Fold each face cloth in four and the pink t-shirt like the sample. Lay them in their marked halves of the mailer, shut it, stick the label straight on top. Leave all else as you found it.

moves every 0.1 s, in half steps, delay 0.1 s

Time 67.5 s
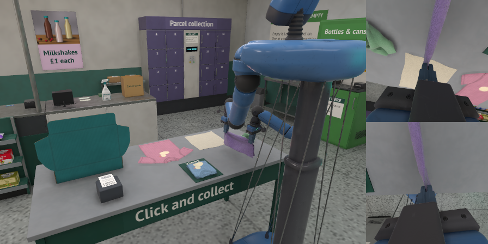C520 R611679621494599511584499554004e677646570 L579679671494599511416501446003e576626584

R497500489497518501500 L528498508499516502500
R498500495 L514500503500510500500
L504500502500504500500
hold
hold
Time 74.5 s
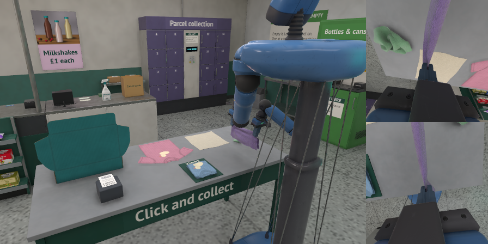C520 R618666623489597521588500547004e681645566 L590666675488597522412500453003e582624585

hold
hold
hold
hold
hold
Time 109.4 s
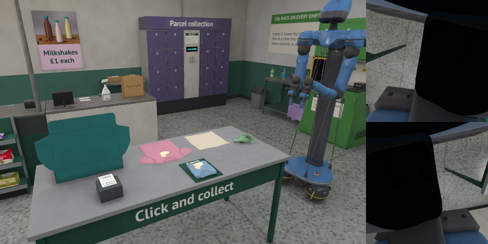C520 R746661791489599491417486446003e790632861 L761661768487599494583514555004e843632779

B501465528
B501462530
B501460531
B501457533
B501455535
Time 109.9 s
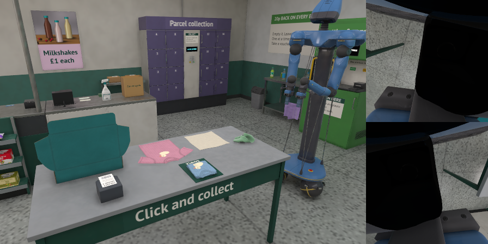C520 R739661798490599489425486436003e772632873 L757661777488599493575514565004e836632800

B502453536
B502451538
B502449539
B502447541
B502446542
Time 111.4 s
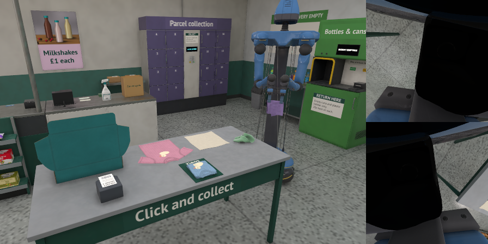C520 R702661816497599486466486407003e694632898 L728661806493599488534514593004e785632865

B503437549
B503437549
B503438549
B503438548
B503439547
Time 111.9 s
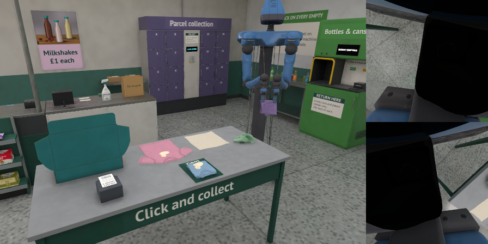C520 R687661817499599485484486402003e663632896 L714661812496599487516514598004e759632881

B503439547
B502440547
B502441546
B502442545
B503443544
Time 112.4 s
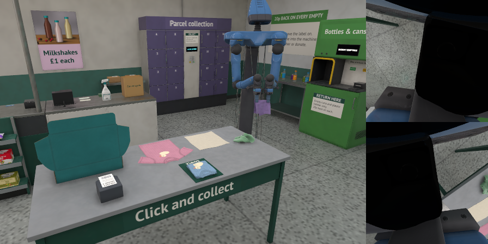C520 R673661816502599486500486401003e641632891 L701661816498599486500514599004e738632890

B502445543
B502447542
B502448540
B502450538
B502452537
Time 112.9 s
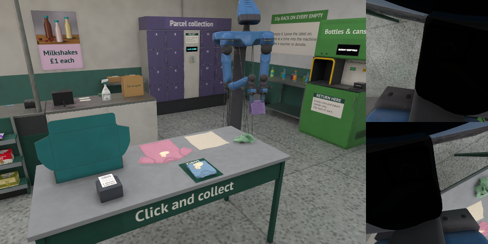C520 R660661812504599486517486403003e611632879 L687661817500599486482514597004e707632897

B501454536
B501456534
B501458532
B501461531
B501464529
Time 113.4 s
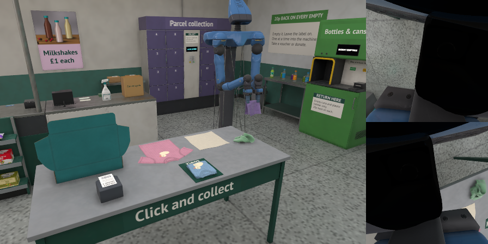C520 R650661808506599487530486406003e593632868 L676661816502599486470514594004e686632898

B501466526
B501468524
B501471523
B500474520
B500477518
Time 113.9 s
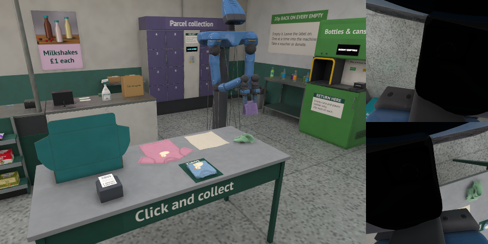C520 R643661804507599488539486409003e582632859 L669662815504599487461514591004e671632897

B500480516
B500483513
B500486510
B500489509
B500492507
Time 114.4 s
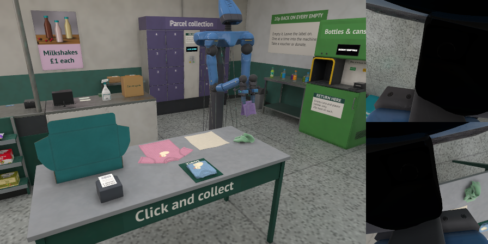C520 R640661802508599488543486411003e576632853 L665661814504599487457514589004e663632896

B500495504
hold
hold
hold
R498492504496500498500 L500492504496500498500
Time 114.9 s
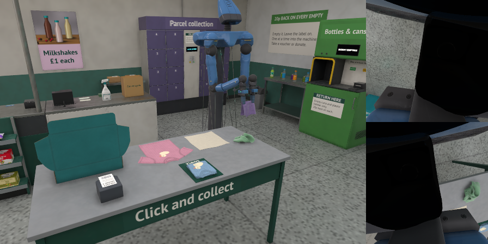C520 R640661802508599488544486411003e575632853 L664661814504599487456514589004e662632896

R496484504495500497500 L497482505493500496500
R494476508491500496500 L494476508491500496500
R495472511489500495500 L493472510489500495500
R496476509491498496500 L496476509491498496500
R497484505495498497500 L497484505495498497500
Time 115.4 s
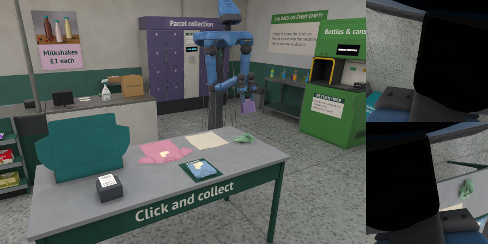C520 R639655804512597480543477413003e572632855 L663655816508597479456523587004e662633900

L499492502
hold
hold
hold
hold
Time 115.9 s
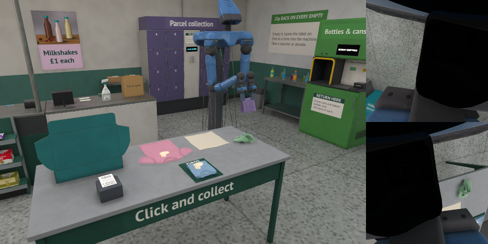C520 R639655804512597480543476413003e571633856 L663655816509597478456524587004e662633901

hold
L501500503
R498498499
hold
hold
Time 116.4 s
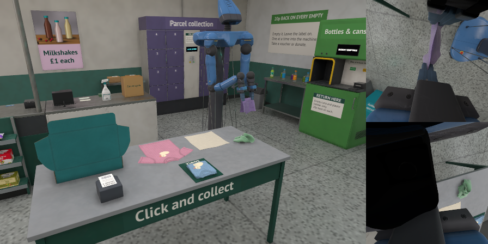C520 R639654804512597480543476413003e571633856 L663655816509597478456524587004e662633901

hold
R499500502 L499498502
B500498500
B500496500
B501493500
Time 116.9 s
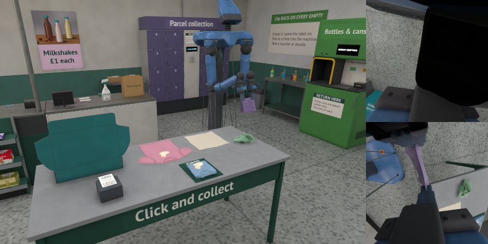C520 R638654804512597480543476413003e571633856 L663654816509597478456524587004e661633901

B501490500
B502487500
B502485500
B502483500
B502480500
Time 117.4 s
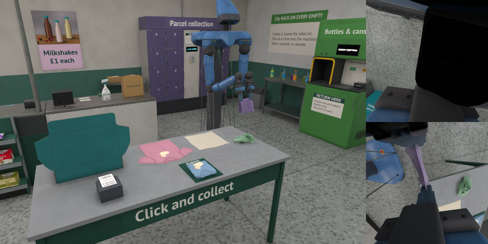C520 R632655799512597480543476413003e565633851 L656654812509597478456524587004e655633897

L500500500498500499500 B503477500
B503474501
B503472501
B503469500
B504467500
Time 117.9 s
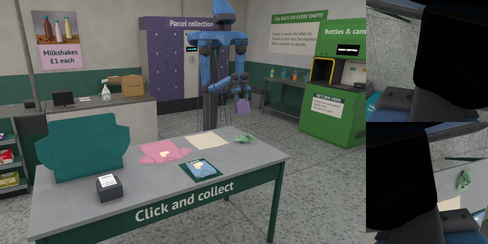C520 R619654792512597480543476413003e552633843 L644655804509597477456524587004e642633889

B504464500
B504462500
B504460500
B505458500
B505456500
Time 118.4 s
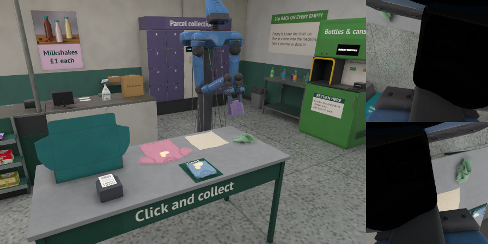C520 R601654780512597480543476413003e534633831 L626655792509597477456525587004e624633877

B505454500
B505451501
B506449501
B506448500
B506447500
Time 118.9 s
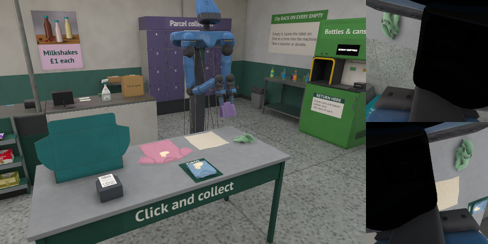C520 R578654765512597480543476413003e511633816 L603655777509597477456525586004e601633862

B506445500
B507443500
B507441500
B507440501
B507439501
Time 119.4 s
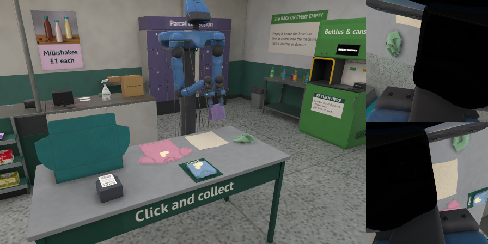C520 R551654747512597480544476413003e484633799 L576655760509597477456524586004e574633845

B507438500
B507436500
B507436500
B507435500
B507434500
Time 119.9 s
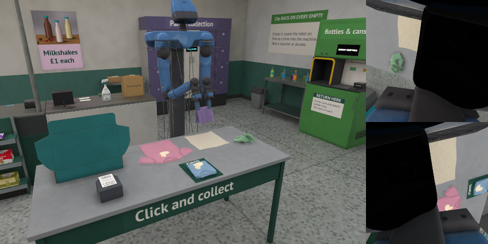C520 R524654730513597480544476413003e460633783 L549655742509597477456524586004e550633829

B507434501
B508434501
B508433500
B507432500
B507432500
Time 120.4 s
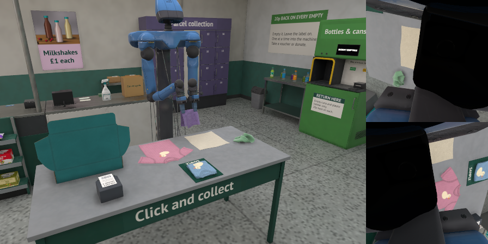C520 R493654709513597480544476413003e429633763 L518655722509597477456524586004e519633809

B508433501
B508433501
B507433500
B507433500
B508433500
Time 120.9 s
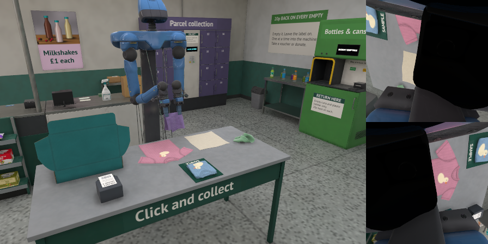C520 R458655687513597480544476413003e391633738 L483655699509597477456524586004e481633784

B508434500
B507435500
B507436501
B507436501
B507437500
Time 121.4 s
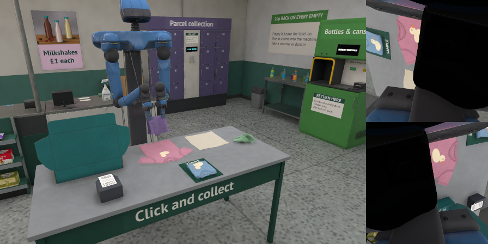C520 R431655668513597480544476413003e366633722 L456655681509597477456524586004e456633768

B507438500
B507440500
B507441500
B507442500
B506443501
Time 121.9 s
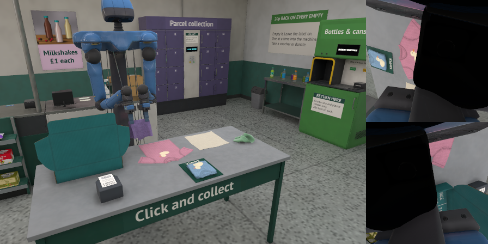C520 R400655648513597480544476413003e332633699 L424655660509597477456524586004e422633746

B506445501
B506447500
B506449500
B505451500
B505453500
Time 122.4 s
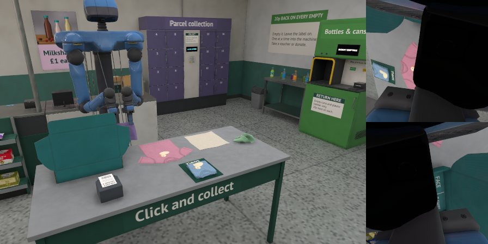C520 R375655632513597480544476413003e308633683 L400655644509597477456524586004e397633729

B505454500
B505456501
B505459501
B504461500
B504463500
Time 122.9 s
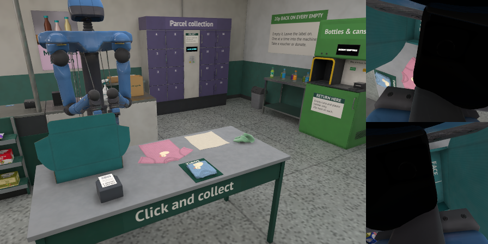C520 R355655618513597480544476414003e288633670 L380655631509597477455524586004e377633716

B504466500
B504468500
B503471500
B503473500
B503476500
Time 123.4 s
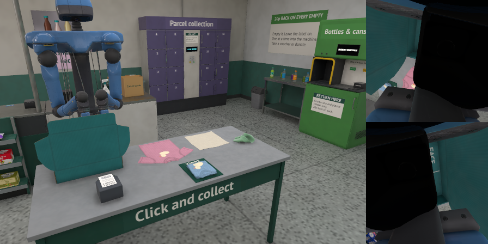C520 R341655609513597480544476414003e273633660 L365655621509597477455524586004e363633707

B503478500
B502481500
B501483500
B501486500
B501489500
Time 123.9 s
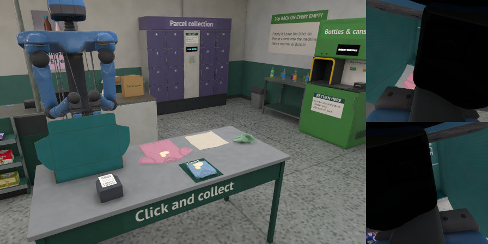C520 R332655603513597480544476414003e265633654 L357655616509597477455524586004e354633701

B501492500
B501495500
hold
hold
hold
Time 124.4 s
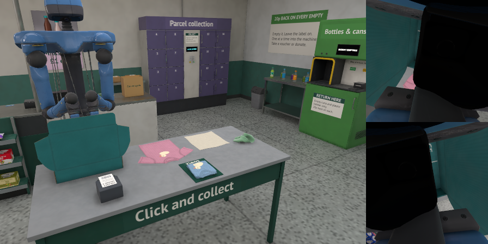C520 R330655602513597480544476414003e263633653 L355655614509597477455524586004e352633700

hold
hold
hold
hold
hold
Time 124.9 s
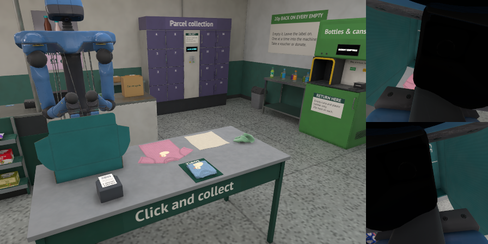C520 R330654602513597480544476414003e263633653 L355655615509597477455524586004e352633700

hold
hold
R523506494496500498500 L522506493498500499500
R546514485495500497500 L546514485495500497500
R561522477492500498500 L562522480493500496500
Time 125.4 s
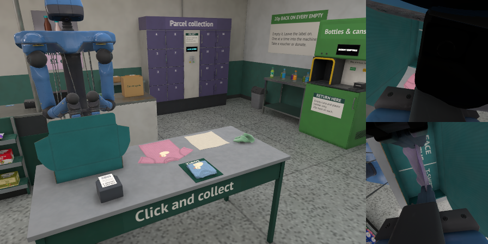C520 R335656600514597478544474414003e265632651 L360656613510596475456526586004e353633700

R570528473491500495500 L569528475493500496500
R566534473491500495500 L566534473493500496500
R556536475493500496500 L555536472492500494500
R543538473493500496500 L543538473494500495500
R532544472494500495500 L534542473493500496500
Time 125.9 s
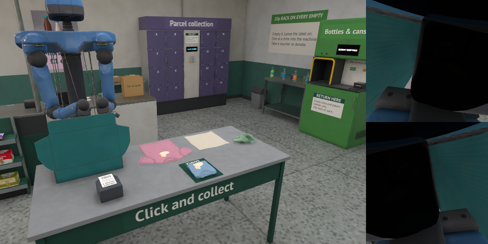C520 R352666593516594471543467416003e274631647 L376666605514594470457533584004e354633699

R527552473494500495500 L527550473493500496500
R522556475495500497500 L522554475495500497500
R514550482 L515550483
R505542494 L505544494
R497536505 L497534505
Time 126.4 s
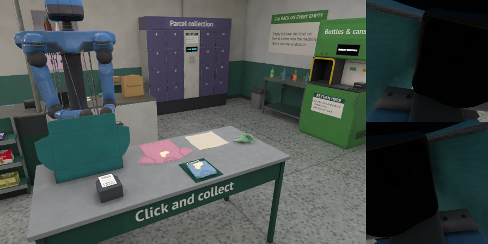C520 R357679587518593468542463417003e277630646 L381680600515593466457537583004e355632697

R493530514502500501500 L493528514502500501500
R489524521504500502500 L487524520504500502500
R487520525505500503500 L485520524505500503500
R485518528507498504500 L485518528507500504500
R484518532507498504500 L485518533507500504500
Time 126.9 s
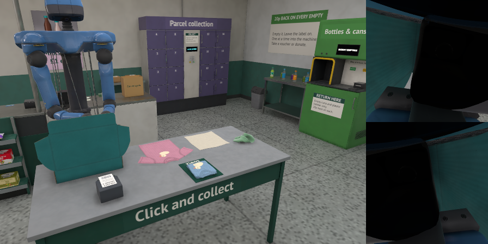C520 R354686593516595472543468416003e274631647 L378686606513595470457532584004e354633701

R480518535507500504500 L482518536509500505500
R479518536509500505500 L481518537509500505500
R481522537509500505500 L481520537507500504500
R482526536507500504500 L482526536507500504500
R483530534507500504500 L483532534507500504500
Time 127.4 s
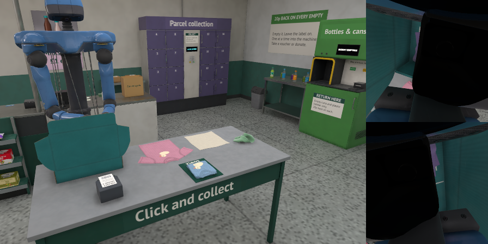C520 R349692603512597479544476414003e270632650 L373692616509597477456524586004e352633707

R483534534507500504500 L484534532507500504500
R484536532505500503500 L484536532507500504500
R485536530505500503500 L485536530505500503500
R486534527505500503500 L485532528505500503500
R487530525506500501500 L486532527505500503500
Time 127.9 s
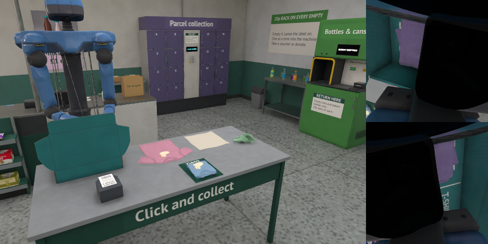C520 R344702612509598484545482412003e267632652 L369702624507598483455518588004e352633712

R487530525506500501500 L488530523505500503500
R488530523505500503500 L489528521
R492524516 L491524518504500502500
R495516511502500501500 L494516512
R495508506 L497508505
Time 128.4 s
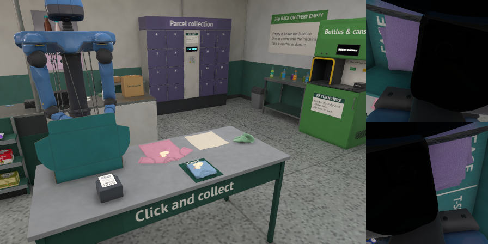C520 R342709617508599488545485412003e265632653 L366709629505599487455514588004e351632714

hold
hold
hold
R498502499501500503511 L500500500500500500509
R497500501501500503525 L499498502502500501523
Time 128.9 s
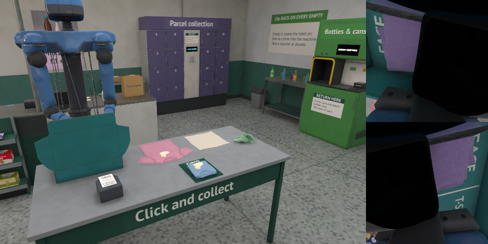C520 R342709617508599488545486412003e265632653 L366709630505599486455514588004e351632715

L499498502
R496498503504498502531 L499496502504500502524
R498490504507498504500 L498490504505500503500
R498482504507500504500 L498484504507500504500
R496478507507500504500 L496478507509500505500
